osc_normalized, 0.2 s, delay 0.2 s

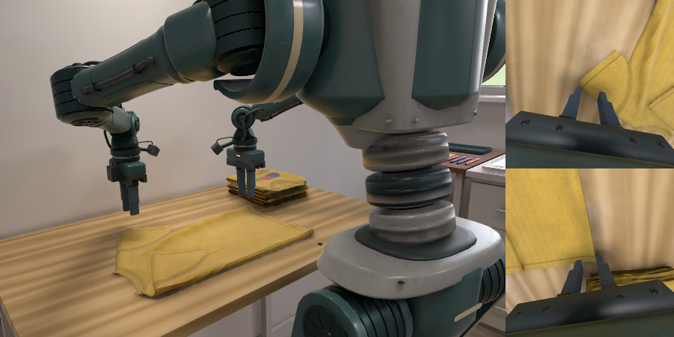R 535 -53 863, -1 0 -100, 98 18 -1, 27. L 572 260 867, 0 1 -100, -99 -17 -1, 31. Base. Camera -388 488 1186, 83 -51 -23, -53 -85 -2

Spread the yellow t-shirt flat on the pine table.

[0.006, -0.006, -0.091, 0.005, -0.002, 0.000, 0.52, 0.001, 0.001, -0.099, -0.002, 0.006, 0.011, 0.44, 0.000, 0.000, 0.000]
